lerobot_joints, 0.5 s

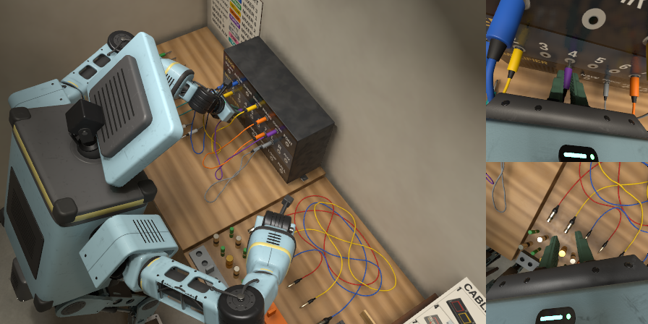R joints -22 119 31 118 102 -43 -1, 474 -305 176, 26 27 -93, 70 -71 -1, 30. L joints 109 35 -104 98 39 -62 82, 641 167 131, 69 1 -72, 0 -100 0, 13. Torso joints 436. Base. Camera 10 -743 1519, 32 43 -84, 84 -53 5
{"right_j1.pos": -22.5, "right_j2.pos": 119.0, "right_j3.pos": 30.8, "right_j4.pos": 117.8, "right_j5.pos": 101.5, "right_j6.pos": -42.8, "right_j7.pos": -1.5, "right_grip.pos": 27, "left_j1.pos": 109.3, "left_j2.pos": 35.2, "left_j3.pos": -103.5, "left_j4.pos": 98.4, "left_j5.pos": 39.2, "left_j6.pos": -61.9, "left_j7.pos": 82.1, "left_grip.pos": 11, "t1.pos": 436.3, "forward.pos": 0.0, "left.pos": 0.0, "turn_left.pos": 0.0}

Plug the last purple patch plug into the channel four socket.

{"right_j1.pos": -22.5, "right_j2.pos": 119.0, "right_j3.pos": 30.8, "right_j4.pos": 117.9, "right_j5.pos": 101.5, "right_j6.pos": -42.8, "right_j7.pos": -1.5, "right_grip.pos": 27, "left_j1.pos": 109.2, "left_j2.pos": 35.3, "left_j3.pos": -103.5, "left_j4.pos": 98.8, "left_j5.pos": 38.0, "left_j6.pos": -62.0, "left_j7.pos": 82.7, "left_grip.pos": 25, "t1.pos": 436.3, "forward.pos": 0.0, "left.pos": 0.0, "turn_left.pos": 0.0}
